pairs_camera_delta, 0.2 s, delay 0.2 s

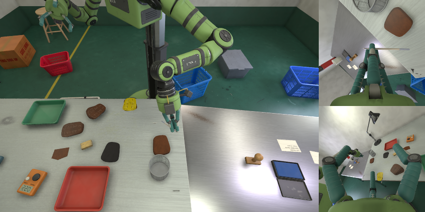R -421 -346 606, 32 80 -52, -95 31 -10, 102. L 59 86 584, 22 88 43, -84 -5 53, 9. Camera 681, 0 -60 -80

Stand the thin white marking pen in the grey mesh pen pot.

R: position x=+0 y=+0 z=+0 | L: position x=-27 y=+52 z=-90 rotation rx=-17.0 ry=+12.4 rz=-0.7 grip=-9
